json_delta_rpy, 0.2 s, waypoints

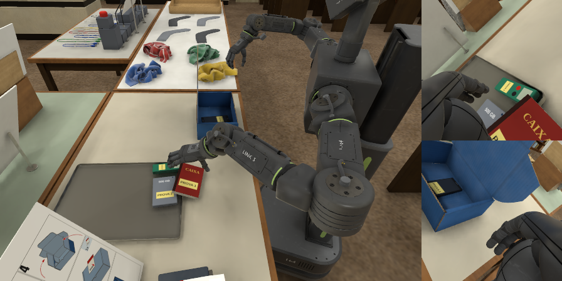R 446 -264 157, -7 5 -100, 71 71 -1, 44, tips 13 11 104, 18 68 105, 3 68 105, -11 69 102, -23 70 92. L 442 353 79, 14 -7 -99, -98 -12 -13, 81, tips 12 19 99, 17 -95 102, 3 -98 100, -11 -97 98, -22 -91 83. Base. Camera 210 841 642, 24 -72 -65, -95 -32 1

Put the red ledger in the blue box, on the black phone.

{"right": {"position": {"x": 0.0, "y": 0.1, "z": 0.0}, "rotation": {"roll": 0.1, "pitch": 0.0, "yaw": 0.0}, "thumb": {"thumb_x": 0.1, "thumb_y": -0.8, "thumb_z": 0.2}, "index": {"index_x": 0.0, "index_y": 0.5, "index_z": 0.1}, "middle": {"middle_x": 0.0, "middle_y": -0.1, "middle_z": -0.1}, "ring": {"ring_x": 0.0, "ring_y": 0.4, "ring_z": 0.0}, "little": {"little_x": 0.0, "little_y": 0.1, "little_z": 0.0}}, "left": {"position": {"x": 1.5, "y": 3.1, "z": -3.2}, "rotation": {"roll": -0.2, "pitch": -0.7, "yaw": 4.0}, "thumb": {"thumb_x": 1.0, "thumb_y": 1.8, "thumb_z": -1.6}, "index": {"index_x": 0.2, "index_y": -3.6, "index_z": -2.9}, "middle": {"middle_x": 0.0, "middle_y": -1.9, "middle_z": -0.8}, "ring": {"ring_x": 0.0, "ring_y": -2.0, "ring_z": -1.4}, "little": {"little_x": -0.5, "little_y": -2.3, "little_z": -1.4}}, "base": {"forward": 0.0, "left": -0.1, "turn_left": 0.0}}
